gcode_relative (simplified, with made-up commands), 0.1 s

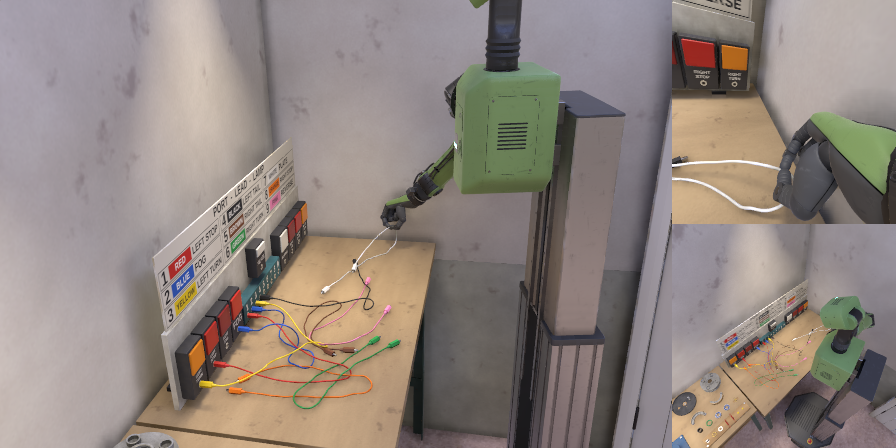R 232 -655 67, 29 17 -94, 62 -79 4, 0, tips 18 38 106, 20 50 108, 7 45 62, -10 43 56. Base. Camera 348 1219 877, 3 -92 -39, -100 -2 -4

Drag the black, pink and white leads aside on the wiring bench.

G91 G1 X-9.0 Y1.1 Z-13.3 A-0.3 B0.3 C-1.3 S0.0
